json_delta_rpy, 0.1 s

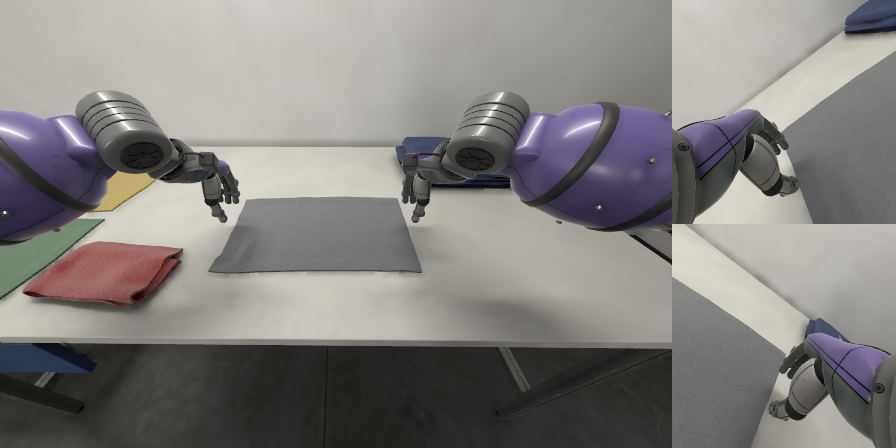R 596 -161 890, 6 0 -100, 100 0 6, 45, tips 14 17 125, 21 77 126, 4 77 126, -12 77 122. L 594 229 891, 6 0 -100, -100 0 -6, 44, tips 15 -18 124, 21 -76 125, 4 -76 125, -13 -76 122. Base. Head 0 40. Camera 210 0 1169, 76 0 -65, 0 -100 0

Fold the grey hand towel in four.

{"right": {"position": {"x": 5.5, "y": 2.6, "z": -6.3}, "rotation": {"roll": 0.0, "pitch": 0.5, "yaw": 0.0}}, "left": {"position": {"x": 5.5, "y": -1.3, "z": -6.3}, "rotation": {"roll": 0.0, "pitch": 0.6, "yaw": 0.2}}}
